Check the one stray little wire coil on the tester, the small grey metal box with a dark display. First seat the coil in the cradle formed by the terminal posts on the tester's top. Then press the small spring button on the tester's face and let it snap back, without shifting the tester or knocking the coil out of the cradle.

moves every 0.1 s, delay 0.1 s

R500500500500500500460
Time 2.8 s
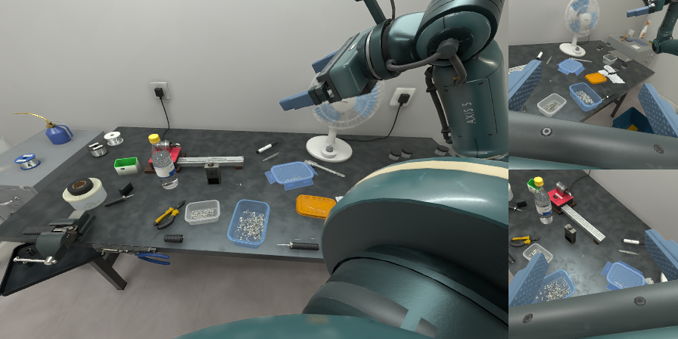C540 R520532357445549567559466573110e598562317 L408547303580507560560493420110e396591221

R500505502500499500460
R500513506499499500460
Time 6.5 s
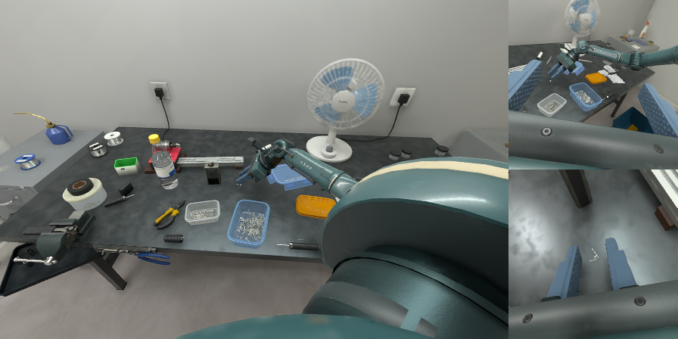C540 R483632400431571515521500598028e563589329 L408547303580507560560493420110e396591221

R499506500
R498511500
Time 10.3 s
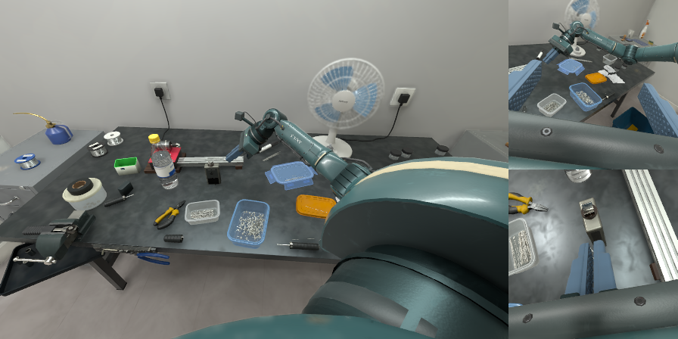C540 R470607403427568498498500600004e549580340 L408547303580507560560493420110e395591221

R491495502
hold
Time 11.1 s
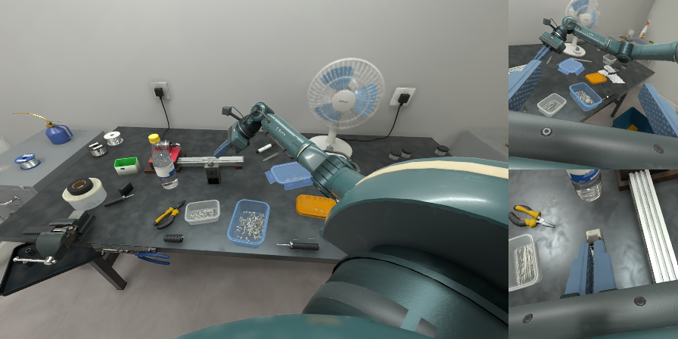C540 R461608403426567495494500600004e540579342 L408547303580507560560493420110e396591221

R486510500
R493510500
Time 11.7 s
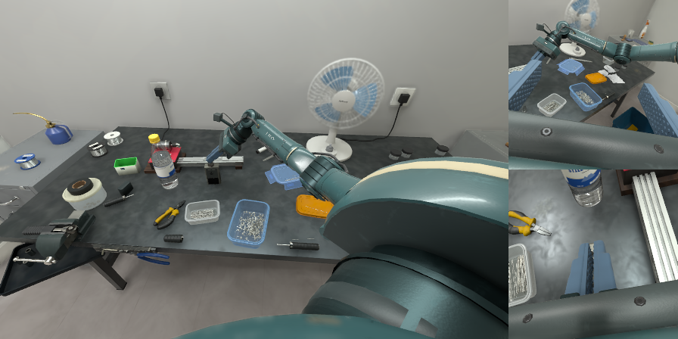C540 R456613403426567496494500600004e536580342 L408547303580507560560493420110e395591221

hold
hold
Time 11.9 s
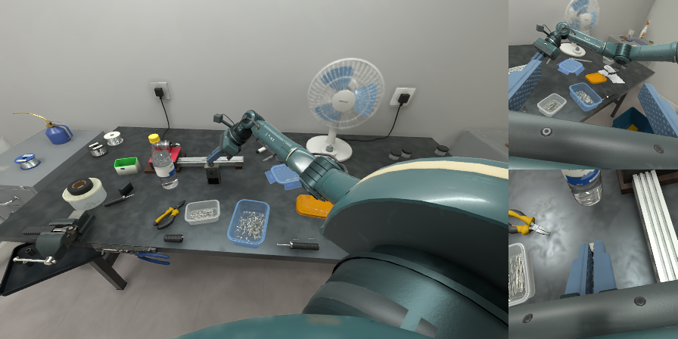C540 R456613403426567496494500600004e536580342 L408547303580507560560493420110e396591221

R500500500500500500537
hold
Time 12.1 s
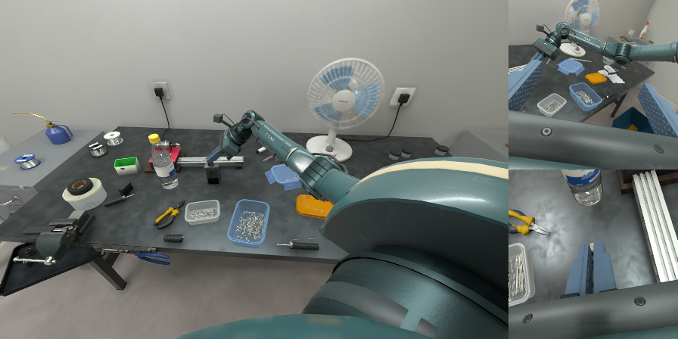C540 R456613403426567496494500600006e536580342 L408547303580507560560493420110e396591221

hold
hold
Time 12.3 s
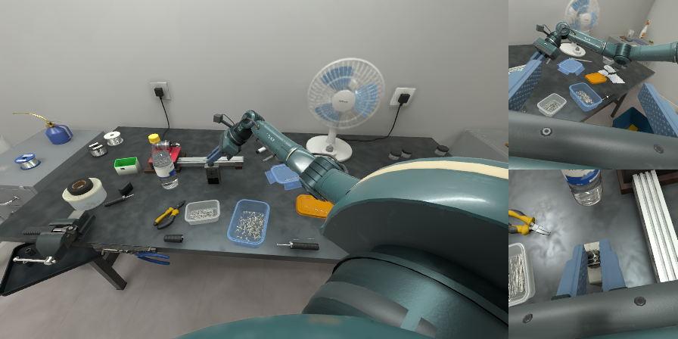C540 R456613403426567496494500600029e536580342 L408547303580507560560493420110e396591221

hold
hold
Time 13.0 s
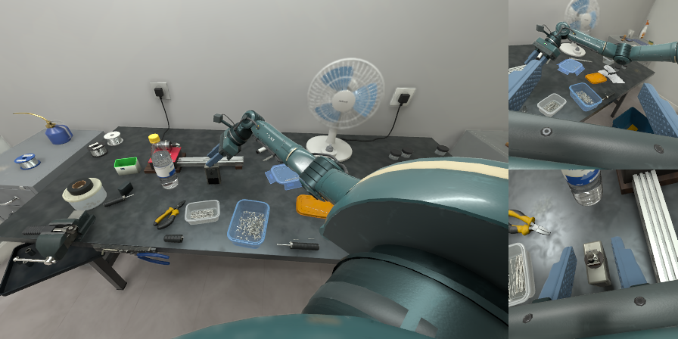C540 R456613403426567496494500600041e536580342 L408547303580507560560493420110e396591221

R500514499
R499522498
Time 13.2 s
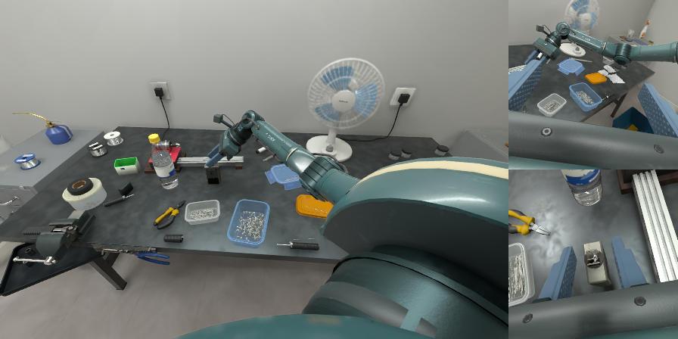C540 R456616403426567495494500600041e536581341 L408547303580507560560493420110e396591221

R499526498
R499524498
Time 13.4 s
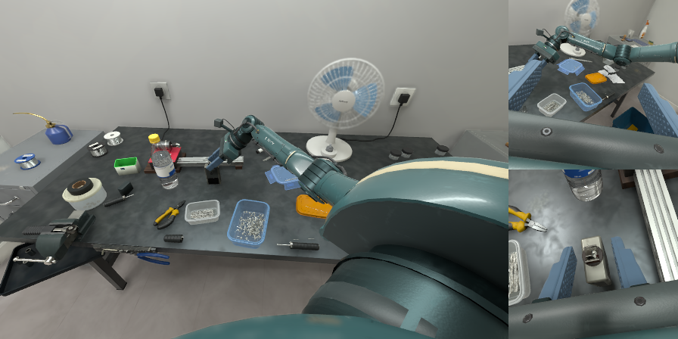C540 R456620402426567495494500600041e535582340 L408547303580507560560493420110e396591221

R499518499
R500509499
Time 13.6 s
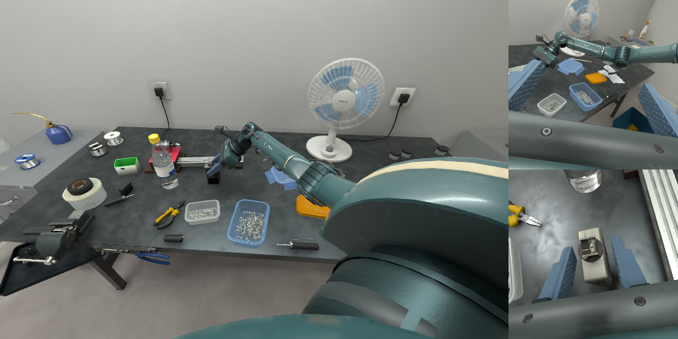C540 R455626402426567495494500600041e534583340 L408547303580507560560493420110e396591221

R500503500
hold
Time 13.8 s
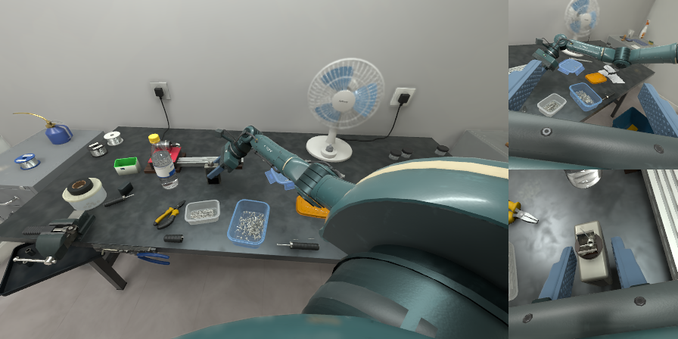C540 R456627402426567495494500600041e534583339 L408547303580507560560493420110e396591221

hold
R500500500500500500493
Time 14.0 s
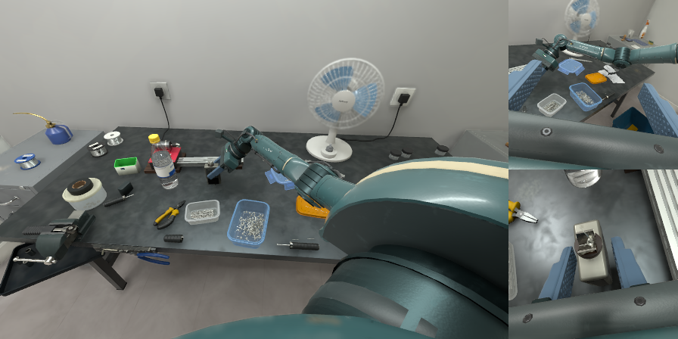C540 R455627402426567496494500600041e534583340 L408547303580507560560493420110e395591221

hold
R500500500500500500493
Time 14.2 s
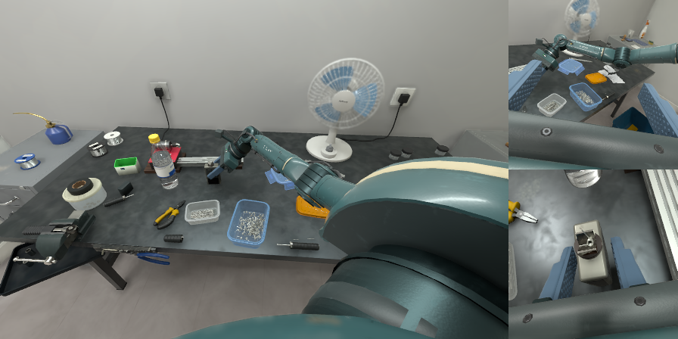C540 R455627402426567496494500600034e534583339 L408547303580507560560493420110e396591221

hold
R500500500500500500493
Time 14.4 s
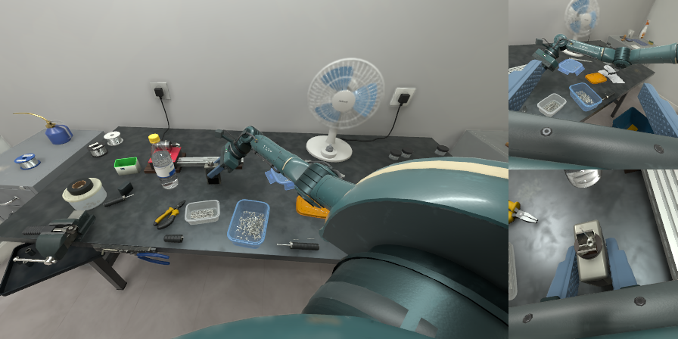C540 R455627402426567496494500600028e534583339 L408547303580507560560493420110e396591221

hold
R500500500500500500493
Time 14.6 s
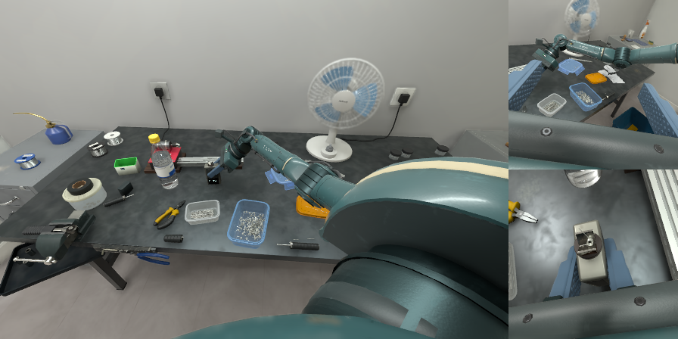C540 R455627402426567496494500600025e534583339 L408547303580507560560493420110e396591221

hold
R500500500500500500493
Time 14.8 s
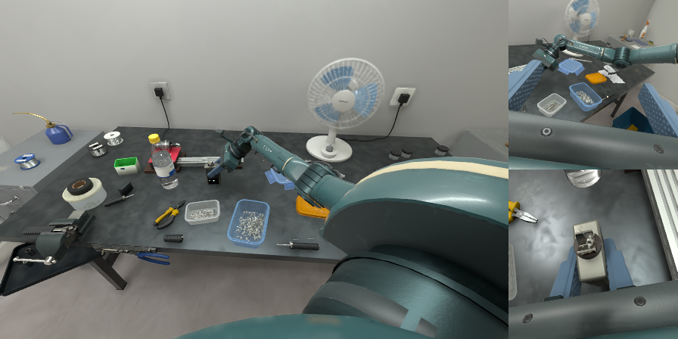C540 R455627402426567496494500600025e534583339 L408547303580507560560493420110e396591221

hold
hold
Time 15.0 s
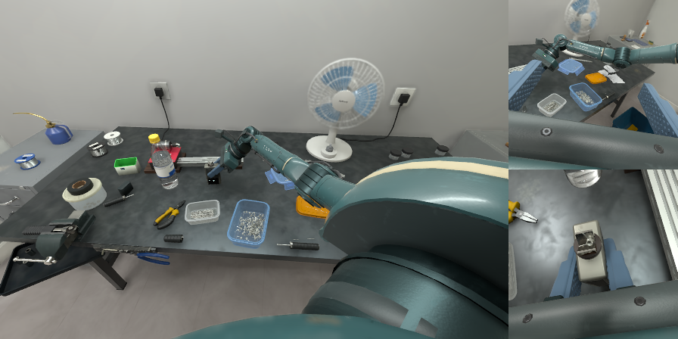C540 R455627402426567496494500600025e534583339 L408547303580507560560493420110e396591221

hold
R500500500500500500516
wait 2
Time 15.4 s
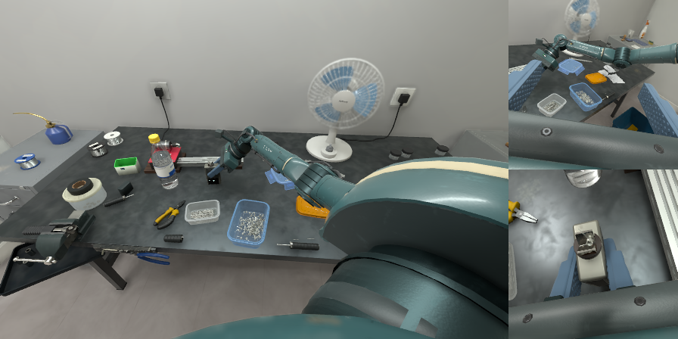C540 R455627402426567496494500600032e534583340 L408547303580507560560493420110e396591221

hold
hold
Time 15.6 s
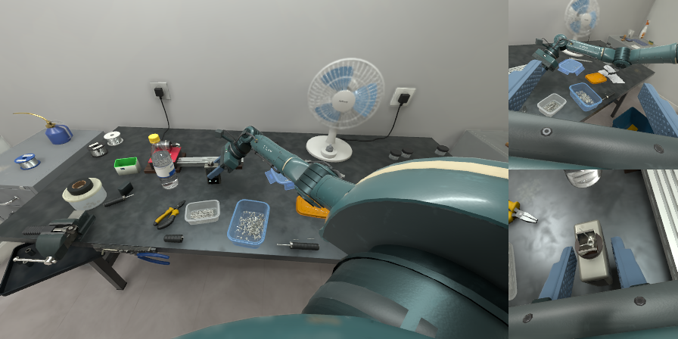C540 R455627402426567496494500600041e534583339 L408547303580507560560493420110e396591221

hold
R504493500500500500519
R507484500
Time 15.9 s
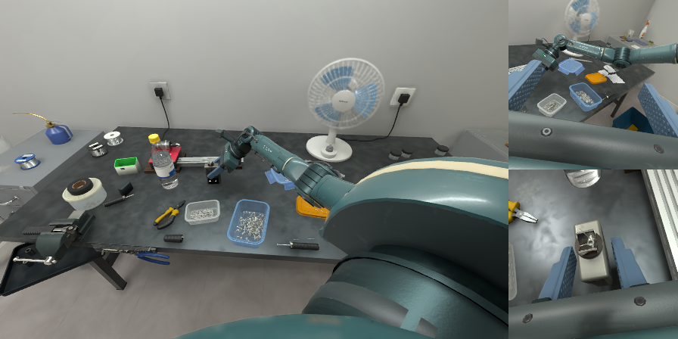C540 R456626402426567496494500600043e535583340 L408547303580507560560493420110e396591221

R513474501
R516467501
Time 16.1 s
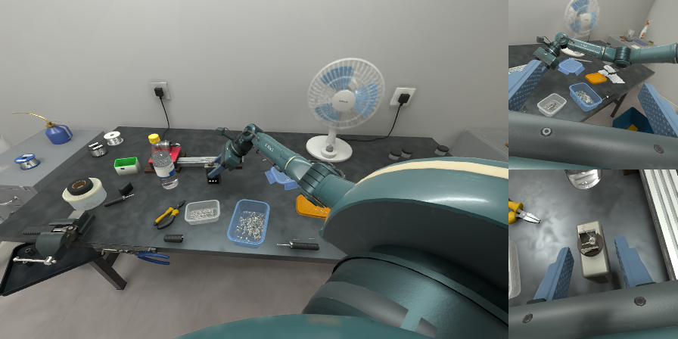C540 R458622402426567496494500600057e538582340 L408547303580507560560493420110e396591221

R518464501e519494502
R517465500
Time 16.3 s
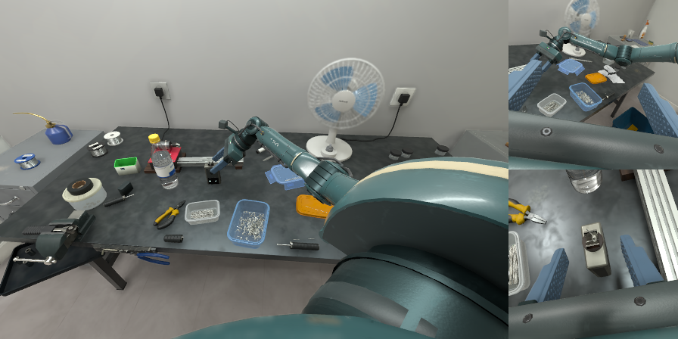C540 R461614402426568496494500600060e543581341 L408547303580507560560493420110e396591221

R514472501
R509480501
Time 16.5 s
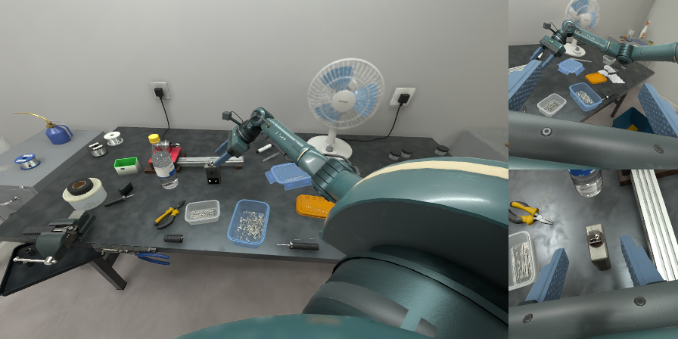C540 R465607402426568496494500600060e546579341 L408547303580507560560493420110e396591221

R504491500500500500500
R501497500
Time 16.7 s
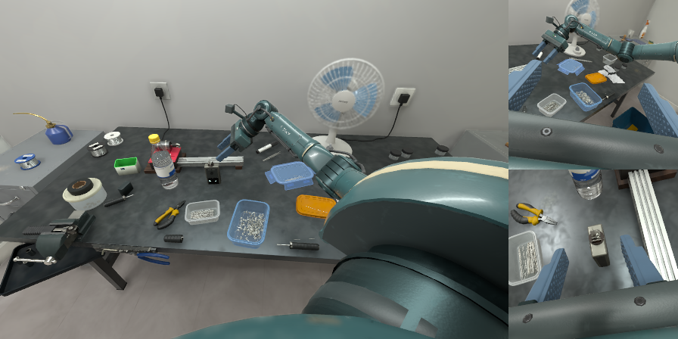C540 R467603403426568496494500600060e547578342 L408547303580507560560493420110e395591221

hold
hold
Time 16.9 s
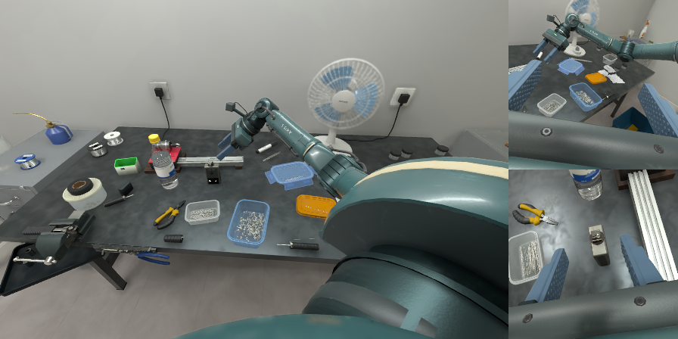C540 R467603402426568496494500600060e547578342 L408547303580507560560493420110e396591221

hold
hold
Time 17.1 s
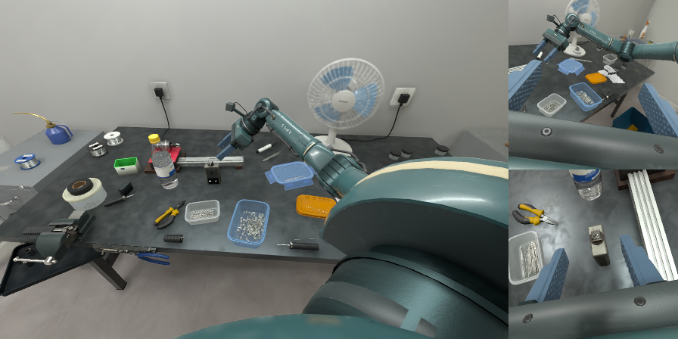C540 R467603402426568496494500600060e547578342 L408547303580507560560493420110e396591221

hold
hold
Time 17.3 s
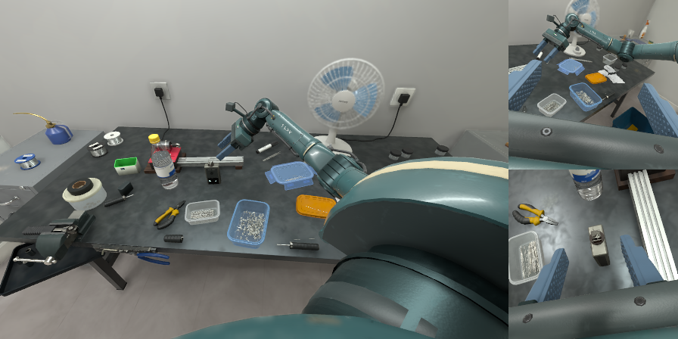C540 R467603402426568496494500600060e547578342 L408547303580507560560493420110e396591221

hold
hold
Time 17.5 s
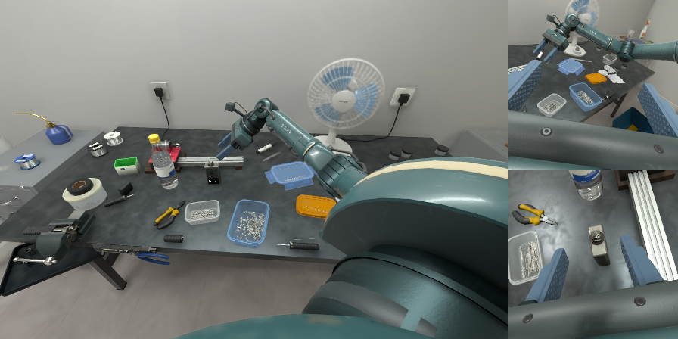C540 R467603402426568496494500600060e547578342 L408547303580507560560493420110e396591221

done
